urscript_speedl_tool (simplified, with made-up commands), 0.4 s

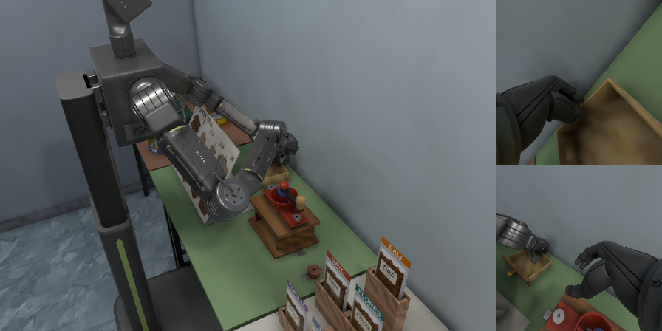R 75 794 1209, -23 91 33, 83 0 56, 41, tips 12 13 104, 20 66 106, 6 66 105, -8 34 55, -18 33 50. L 92 1019 1459, -6 98 16, -94 0 -35, 0, tips 12 -33 105, 19 -46 105, 5 -46 106, -8 -33 49, -18 -34 43. Base. Camera 1058, -3 57 82, 100 5 0

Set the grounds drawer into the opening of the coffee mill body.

right: speedl(in_tool([0.000, 0.000, 0.000, 0.00, 0.00, 0.00]), a=5)
right: rq_move(125)
right: set_thumb([0.000, 0.000, 0.000])
right: set_index([0.000, 0.000, 0.000])
right: set_middle([0.000, 0.000, 0.000])
right: set_ring([0.000, 0.000, 0.000])
right: set_little([0.000, 0.000, 0.000])
left: speedl(in_tool([-0.046, 0.005, 0.008, -0.11, 0.00, -0.61]), a=5)
left: rq_move(254)
left: set_thumb([0.000, 0.000, 0.000])
left: set_index([0.000, 0.000, 0.000])
left: set_middle([0.000, 0.000, 0.000])
left: set_ring([0.000, -0.002, -0.002])
left: set_little([0.000, 0.000, 0.000])
set_base([0.000, 0.000, 0.000])
